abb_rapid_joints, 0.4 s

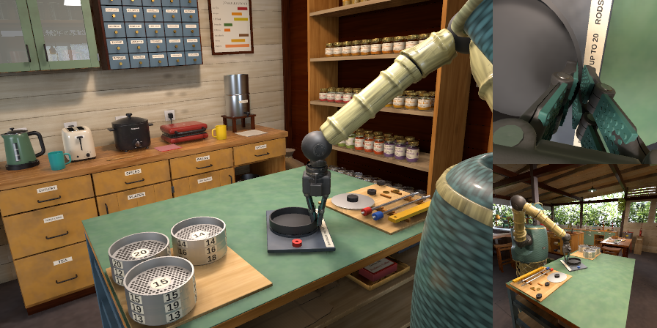R joints 142 23 34 118 -56 -51 104, 646 -118 52, 6 -5 -100, -70 -71 -1, 6. Torso joints 538. Camera -139 583 529, 83 -49 -27, -52 -85 -6
MoveAbsJ [142.4,22.9,33.5,117.9,-56.3,-50.7,103.6], vmax, fine, tool0;
g_MoveTo 6.1;
Set_torso [538.0];

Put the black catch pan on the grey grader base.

MoveAbsJ [142.0,22.4,33.1,118.0,-56.7,-49.7,104.2], vmax, fine, tool0;
g_MoveTo 0.0;
